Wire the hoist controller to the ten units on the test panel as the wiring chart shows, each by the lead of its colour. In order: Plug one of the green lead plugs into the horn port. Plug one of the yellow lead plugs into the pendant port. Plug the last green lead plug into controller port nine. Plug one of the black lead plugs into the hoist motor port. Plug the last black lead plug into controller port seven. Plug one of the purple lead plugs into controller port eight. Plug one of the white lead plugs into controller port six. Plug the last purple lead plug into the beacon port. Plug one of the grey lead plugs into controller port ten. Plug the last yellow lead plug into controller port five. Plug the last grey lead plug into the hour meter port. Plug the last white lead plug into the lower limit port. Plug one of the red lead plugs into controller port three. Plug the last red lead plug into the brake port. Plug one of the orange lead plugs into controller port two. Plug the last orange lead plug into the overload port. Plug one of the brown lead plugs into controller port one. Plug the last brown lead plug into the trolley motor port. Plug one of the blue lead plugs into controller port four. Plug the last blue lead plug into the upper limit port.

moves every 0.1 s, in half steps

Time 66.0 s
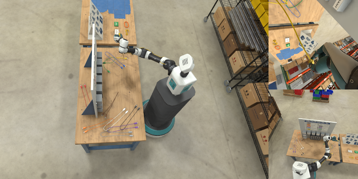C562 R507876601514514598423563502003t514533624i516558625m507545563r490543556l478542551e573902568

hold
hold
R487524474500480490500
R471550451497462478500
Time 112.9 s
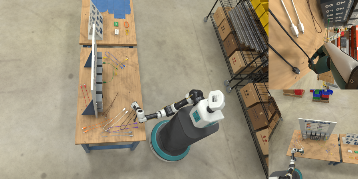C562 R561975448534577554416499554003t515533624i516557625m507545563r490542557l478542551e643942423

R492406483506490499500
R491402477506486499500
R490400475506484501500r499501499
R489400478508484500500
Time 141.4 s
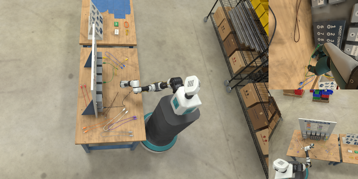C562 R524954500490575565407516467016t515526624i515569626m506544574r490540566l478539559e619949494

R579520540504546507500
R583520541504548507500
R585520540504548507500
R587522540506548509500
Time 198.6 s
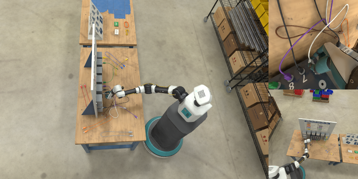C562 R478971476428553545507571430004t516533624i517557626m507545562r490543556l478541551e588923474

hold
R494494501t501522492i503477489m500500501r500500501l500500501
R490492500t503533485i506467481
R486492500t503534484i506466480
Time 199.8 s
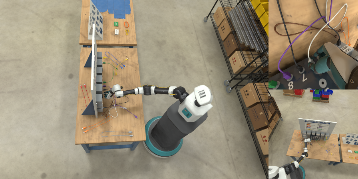C562 R476971476429554545508570429002t517534624i516557625m507545562r490543556l478541551e584921469

R496492501
R502494500
R506494499
R507494497
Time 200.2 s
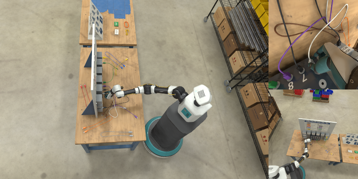C562 R477971476428553545507571430002t516534624i516557625m507545562r490543556l478542551e586922472

hold
hold
hold
hold
Rt502518494i503482493
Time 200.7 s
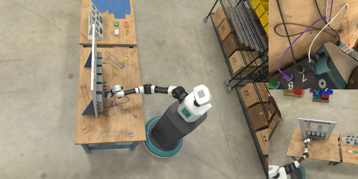C562 R477971476428552545507571430002t515534624i516557625m507545562r490543556l478541551e587923472

Rt501500500i500499500
Rt500498500i500502500
Rt500496500i500504500
Rt500492499i499509499m500500502r500499502l500499501
Rt500492500i499510499m500499507r500497503l501497503
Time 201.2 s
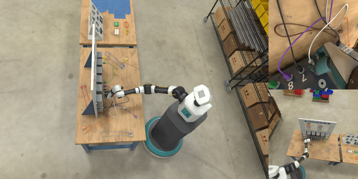C562 R477971476428552545507571430010t515528624i516562625m507545563r490542556l478541551e587923473

Rt500496500i500506500m500499505r500498506l501498505
Rt500500501m500498505r500499504
Rm500498504r500500503
Rr500500502l500500502
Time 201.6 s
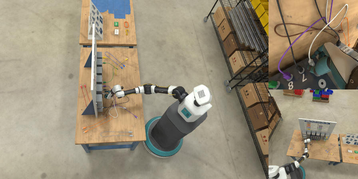C562 R477971476428552545507571430016t515525625i516569625m507542570r490540562l478539556e587923473

Rm500500502r500500502
Ri499500500m500501502r500500502l500500502
Rr500500502
R511492498r500500502l501500502
R526486492m499501501
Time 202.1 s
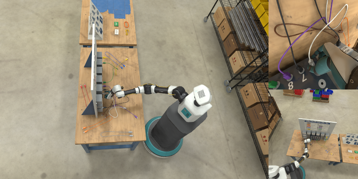C562 R477971476428552545507571430016t515525625i515569625m507543573r490540565l478539558e588923473

R539480489r500500501
R549478488m500501501
R553480489
R554482491
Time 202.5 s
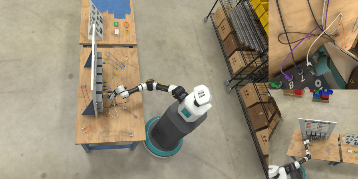C562 R485968474428552546507571430016t515525625i515569625m506543574r490540566l479539559e594921485

R554484491
R559484490498500500500
R558490482491506492500
R556500471479516480500
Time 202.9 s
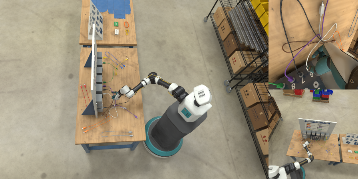C562 R497965471428553545507570429016t515525625i515569625m507544574r490540566l479539559e599910499

R553506465470524472500
R551506462467528470500
R549506464465530469500
R549506464465530467500
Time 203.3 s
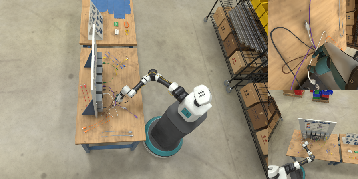C562 R510968463451577542504550413016t515525625i515569625m507544574r490540566l479539559e597901502

R547506464467528468500
R549504462469528468500
R549504462471530466500
R549504462471530466500
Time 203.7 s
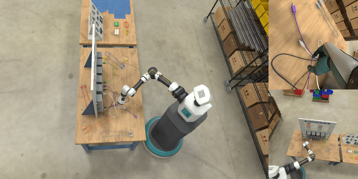C562 R521970455479593530494530405016t515525625i515569625m507544574r490540566l479539559e595896503

R550506460469530466500
R549504462471530466500
R549502464471528466500
R549502462471528466500
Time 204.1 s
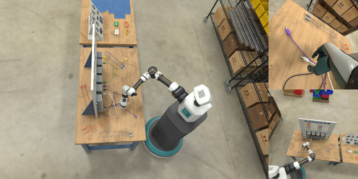C562 R532972446507599511478512403016t515525625i515569625m507544574r490540566l479539559e595892504

R549502462474530465500
R549502462474530465500
R551504464474530465500
R549502464474530465500
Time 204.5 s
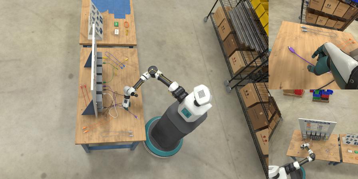C562 R543973438531594488459502409016t515525625i515569625m507544574r490540566l479539559e595891504

R549502464474530463500
R549500466474528465500
R546506468477526468500
R539512472481524472500
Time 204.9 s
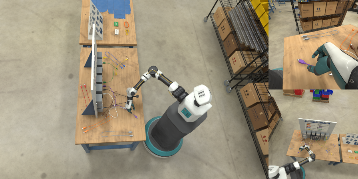C562 R553974430549580464441499419016t515525625i515569625m507544574r490540566l479539559e597893505

R528524481485516479500
R514536490494508489500
R505534495
hold
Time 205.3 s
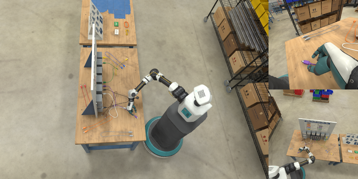C562 R557980427553572455435500424016t515525625i515569625m507544574r490540566l479539559e603905505

R500502498
hold
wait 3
R500498498
hold
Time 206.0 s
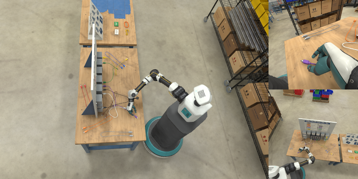C562 R557981427553572455435500424016t515525625i515569625m507544574r490540566l479539559e603906504

hold
hold
R505504493
R510510488500502500500
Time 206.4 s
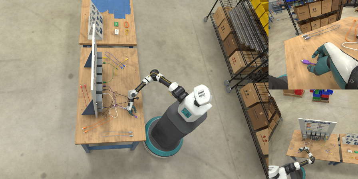C562 R557982426553572455435500424016t515525625i515569625m507544574r490540566l479539559e604907504

R515514484
R515516484
R515516484
R513514486
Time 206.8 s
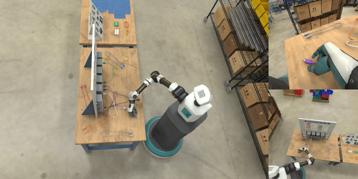C562 R559985423553572455435500424016t515525625i515569625m507544574r490540566l479539559e607913503

R512512488
R510508490
hold
R503500496
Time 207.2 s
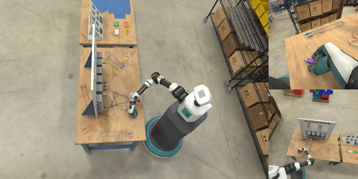C562 R561988422553572455435500424016t515525625i515569625m507544574r490540566l479539559e609916502

hold
hold
hold
Rt499506500i500495500
hold
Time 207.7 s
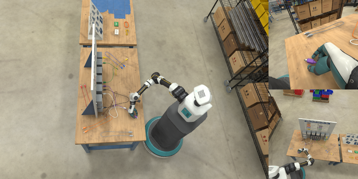C562 R561988422553572455435500424015t515526625i515568626m507544574r490540566l479539559e609916502

Rt500506500i501494500
Rt500506500i501494500
Rt500505500i501495500
Rt500505500i500494500
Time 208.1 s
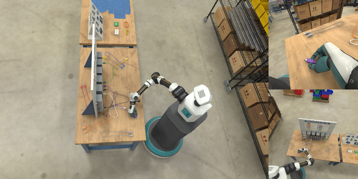C562 R561988422553572455435500424004t515533625i516561626m507544574r490540566l479539559e609916502

Rt500504499i500495499
Rt500511497i501489497m500500498r500500498l500500499
Rt501515495i502485495m500500497r500500497l500500497
Rt501510497i502490497m500500497l501500497
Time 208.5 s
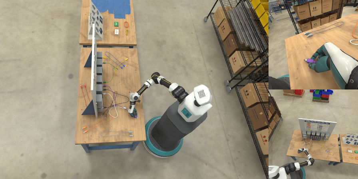C562 R561988422553572455435500424002t515534625i516559626m507544572r490540564l479539558e609916502

Rt500508497i501492497m500500497r500500497
Rm500500497r500500497l500500498
Rt500509498m500500497l500500498
Rt501509498m500500497r500501498l500501498
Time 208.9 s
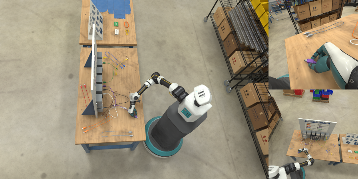C562 R561988422553572455435500424003t515534625i516560626m507544568r491540561l479539555e609916502

hold
Rm500500498r499501498l500501499
hold
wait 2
R500468500
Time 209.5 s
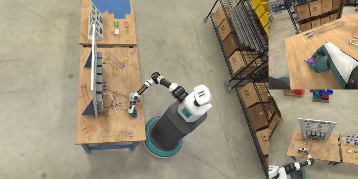C562 R561988422553572455435500424003t515534625i516560626m507544566r490541559l479540553e609916502

R498442500500502498500
R491436496506506491500
R481444493510512479500m500500499r500501499l500501499
R475458493513518472500
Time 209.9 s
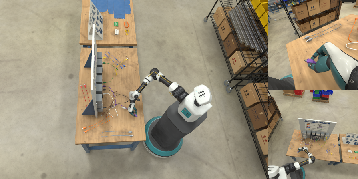C562 R559977421555570455432507427003t515534625i516560626m507544566r490541558l478541553e602902506

R470468495516522468500
R470476497518524469500
R472478499520526467500
R474478499522528467500
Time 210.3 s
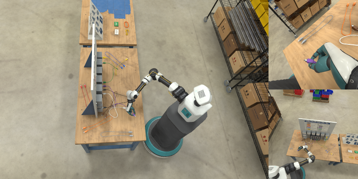C562 R553971421563562453425533442003t515534625i516560626m507544565r490542558l478541553e600902504

R472478499522530469500
R474478497524532470500
R476478498524534470500t501511497i502490497
R480478498523532474500t501510497
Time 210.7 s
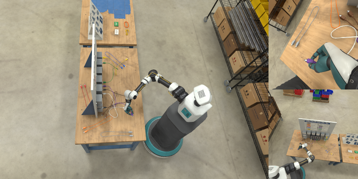C562 R547967421565555448425557467003t515534625i516560626m507544565r490542558l478541553e598905502

R484480499520530477500t501511497i502489497m500500499r500501499
R486484500518526481500t501510497i501491497l500500499
R490486500515520486500t501509498i501491498
R494490501510512492500l501500500
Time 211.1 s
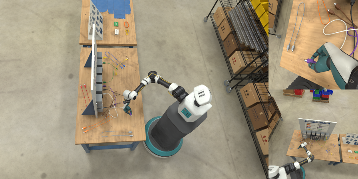C562 R544964421562553443430570489003t515534625i516560626m507544564r490543557l478541552e597907499

Rm500500501r500500501
hold
hold
B500498499
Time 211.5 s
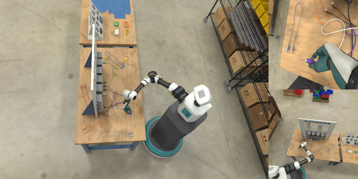C562 R543963421562553442431572492003t515535625i516560626m507544565r490542558l479541552e597907499

B500494496
B500488491
B500481485
B500474480
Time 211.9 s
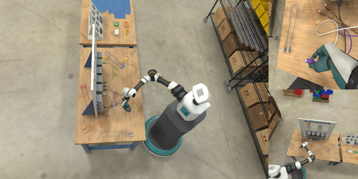C562 R540963430560554441430572494003t515535625i516560626m507544565r490542558l479541552e596907505

B500469476
B499464473
B499459469
B499456466
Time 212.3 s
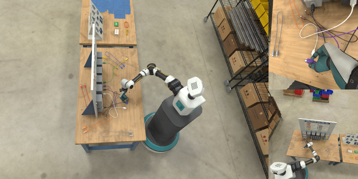C562 R533963455555553436430572500003t515535625i516560626m507544565r490542558l479541552e595907523

B499454465
B499452464
B499450462
B498451462
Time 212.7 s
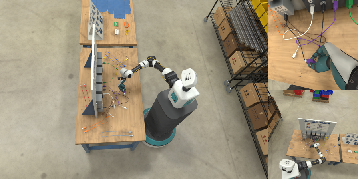C562 R527963487547553430431572508003t515535625i516560626m507544565r490542558l479541552e596907548

B498451463
B499453464
B499456466
B499460469
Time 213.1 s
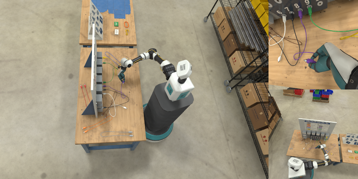C562 R524963518540553425432572515003t515535625i516560626m507544565r490542558l479541552e600907572

B499464473
B500469477
B500476481
R501496496 B500482486
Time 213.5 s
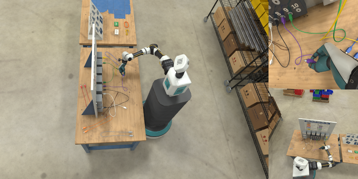C562 R524963538535553423433572519003t515535625i516560626m507544565r490542558l479541552e604907588

B500488491
hold
hold
hold
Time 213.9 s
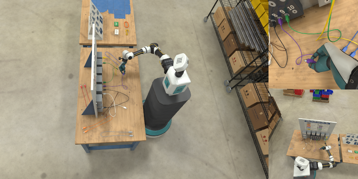C562 R525963541534553423433572520003t515535625i516560626m507544565r490542558l479541552e605907592

hold
hold
hold
hold
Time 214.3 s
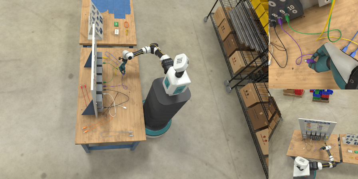C562 R524963541534553423433572520003t515535625i516560626m507544565r490542558l479541552e605908591

hold
hold
R493488512503512495500
R482480527507524488500
